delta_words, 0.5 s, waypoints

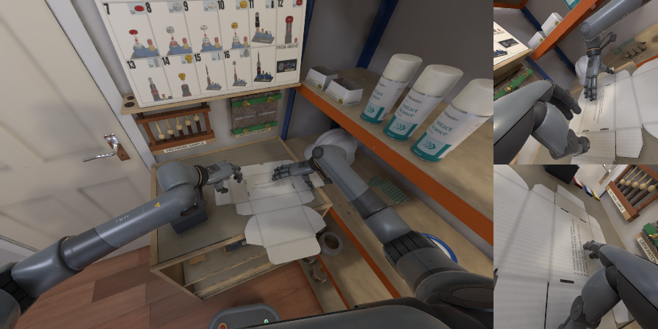R 216 640 485, 4 100 5, -96 2 28, 96, tips 17 -29 114, 33 140 100, 6 142 111, -21 141 101. L -54 505 377, 23 95 21, -70 31 -64, 40, tips 16 -18 124, 26 -75 124, 6 -75 124, -13 -40 67. Base. Head -7 47. Camera 653, 0 73 68, 100 0 0

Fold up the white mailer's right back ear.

R right 2 down 10 near 2 tipnear 1t503499500i500500500m500496503r500500500 L right 1 down 1 away 1 tipaway 0 open 1t500500500i500500500m500500500r500501499 B500500500
